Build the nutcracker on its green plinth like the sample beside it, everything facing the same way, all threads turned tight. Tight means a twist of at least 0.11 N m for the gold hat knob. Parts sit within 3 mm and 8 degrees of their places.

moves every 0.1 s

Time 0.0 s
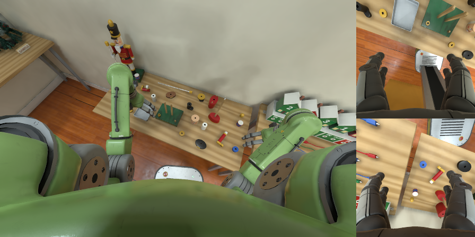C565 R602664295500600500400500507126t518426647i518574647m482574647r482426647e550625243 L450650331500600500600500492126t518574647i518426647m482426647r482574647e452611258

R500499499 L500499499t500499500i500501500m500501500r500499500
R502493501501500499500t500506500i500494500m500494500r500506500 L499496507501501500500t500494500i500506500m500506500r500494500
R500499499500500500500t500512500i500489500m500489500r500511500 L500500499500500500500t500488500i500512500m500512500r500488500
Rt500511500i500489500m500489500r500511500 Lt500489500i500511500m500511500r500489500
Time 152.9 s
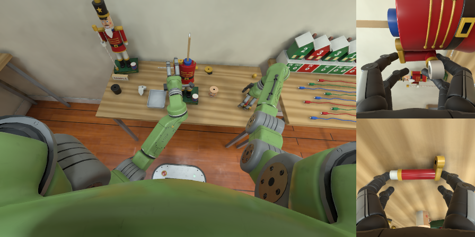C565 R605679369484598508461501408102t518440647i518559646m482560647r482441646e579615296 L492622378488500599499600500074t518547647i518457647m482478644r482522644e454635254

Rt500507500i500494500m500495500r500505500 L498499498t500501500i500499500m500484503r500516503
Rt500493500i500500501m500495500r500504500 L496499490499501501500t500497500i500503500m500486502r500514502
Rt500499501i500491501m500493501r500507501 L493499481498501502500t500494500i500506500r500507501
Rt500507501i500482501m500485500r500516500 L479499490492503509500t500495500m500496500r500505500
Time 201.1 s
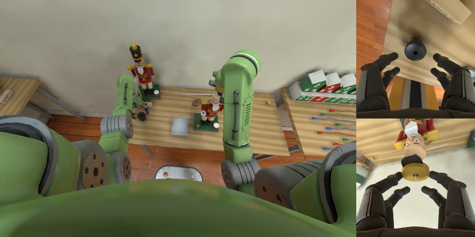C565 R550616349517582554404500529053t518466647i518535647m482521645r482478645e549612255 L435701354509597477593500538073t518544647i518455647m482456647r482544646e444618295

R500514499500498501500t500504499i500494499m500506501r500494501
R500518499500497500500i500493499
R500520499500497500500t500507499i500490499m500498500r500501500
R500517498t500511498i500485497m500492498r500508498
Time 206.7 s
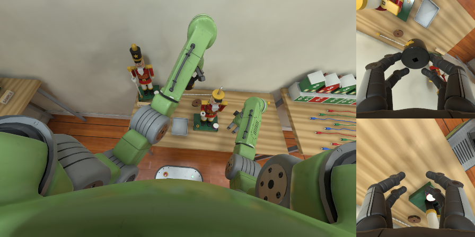C565 R588695329500600500429500429042t518471647i518530647m482529647r482471647e557628259 L512619360491597523407500464051t518533647i518465647m482478645r482522645e478597290

L538477488499532499500t500496499i500507499m500494501r500506501
L539477487500532499500i500506499m500495501r500505501
L540477487500533499500t500495499i500507499m500498501r500502501
L542477486500533500500t500491498i500512498m500504499r500496499
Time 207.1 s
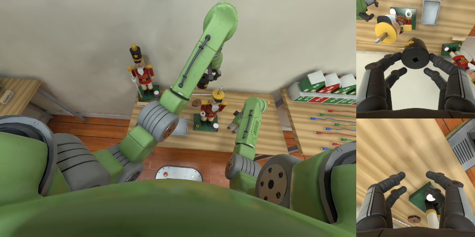C565 R588695329500600500429500429042t518471647i518530647m482529647r482471647e557628259 L529610355502597524401500510052t518533647i518465647m482473646r482527646e485592291

L544476486500532500500t500489498i500515497m500508498r500492498
L544478486500530499500
L540484487500526499500t500492499i500513498m500502500r500498500
L530497490500519499500t500494499i500510498m500497501r500503501
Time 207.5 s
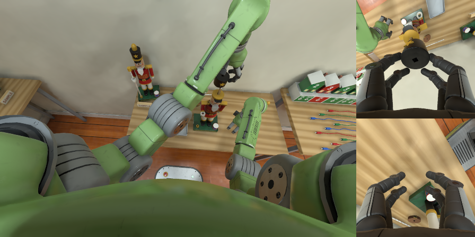C565 R588696329500600500429500429042t518471647i518530647m482529647r482471647e557628259 L547603350511597521413499549051t518533647i518465647m482479644r482521645e494585292

L517507493500512499500t500495499i500508499m500494501r500506501
L506507496t500496499i500507499m500494501r500506501
Li500506499m500495501r500505501
Lt500494499i500508499m500499500r500501500
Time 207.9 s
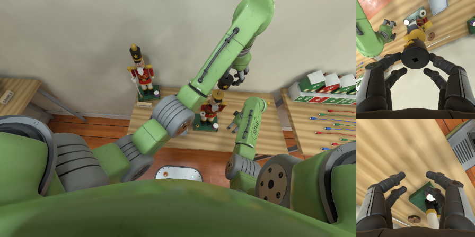C565 R588695329500600500429500429042t518471647i518530647m482529647r482471647e557628259 L551605349513597520417500555052t518533647i518465647m482473646r482527646e496587292

Lt500491498i500513498m500505499r500495499
Lt500489498i500516497m500509498r500491498
Lm500507499
R499499500 L498499499t500491499i500513498m500502500r500498500
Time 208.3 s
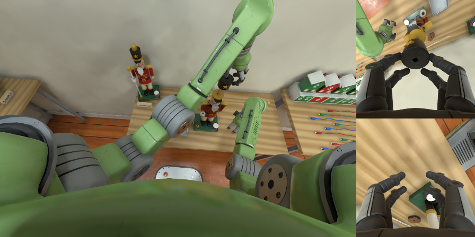C565 R588696329500600500429500429042t518471647i518530647m482529647r482471647e557628259 L551605349513597520417500555051t518533647i518466647m482480644r482519644e496587293

Lt500493499i500510498m500496501r500504501
Lt500494499i500508499m500494501r500506501
Lt500495499i500507499m500493501r500507501
Lt500496499i500506499
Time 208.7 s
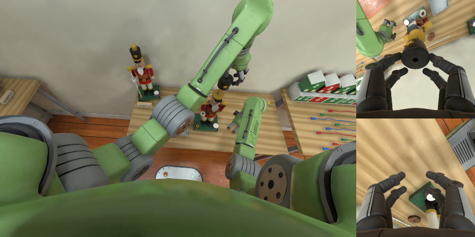C565 R588695330500600500429500429042t518471647i518530647m482529647r482471647e557628259 L551605349513597520417500555052t518533647i518465647m482474645r482525645e496587292

R499499499 Li500507499
L497500499500501500500t500493499i500510499m500502500r500498500
L496503500500502501500t500490498i500515497m500507499r500493499
L496505500t500488498i500516497m500509498r500491498
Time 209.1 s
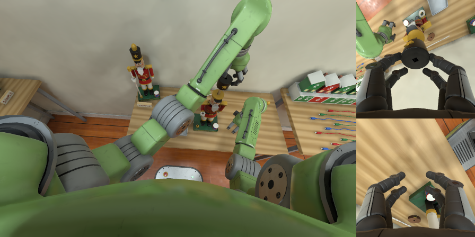C565 R588695330500600500429500429042t518471647i518530647m482529647r482471647e557628259 L550606349513597519418500557051t518533647i518466647m482477645r482523645e496588293

L497506499t500490498i500514497m500505499r500495499
L498506499t500492498i500511498m500499500r500501500e499503498
L499507499t500494499i500509499m500494502r500506502e499502498
L499506498t500495499i500507499m500493501r500507501e499503498
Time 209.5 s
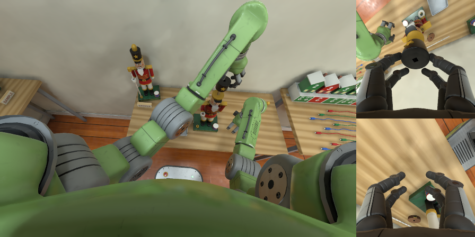C565 R588696329500600500429500429042t518471647i518530647m482529647r482471647e557628259 L550610350513597519417499556052t518533647i518465647m482477645r482523645e495590292

L499506498t500496499i500506499m500494501r500506501e499504498
Re500501501 L498505499i500506499e498501498
L498505499t500495499i500509499m500501500r500499500e499502499
L498506499t500491498i500514497m500506498r500494498e500504499
